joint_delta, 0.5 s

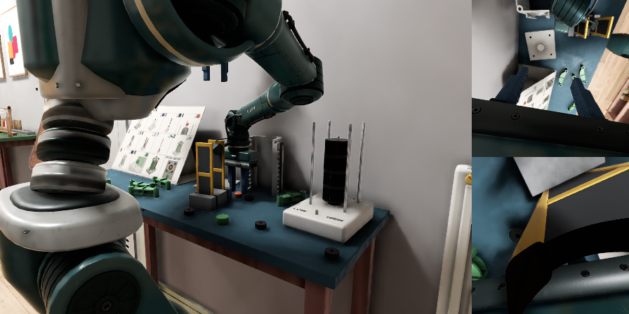R joints 73 -10 -105 63 -100 72 67, 422 116 25, 0 0 -100, -16 99 0, 34. L joints 133 47 -117 104 -62 89 -34, 428 224 363, 0 0 -100, -99 -10 0, 66. Torso joints 396. Base. Camera -184 -521 285, 67 72 -18, 73 -68 0

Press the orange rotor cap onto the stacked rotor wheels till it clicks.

R490495494487495492494466 B500500500
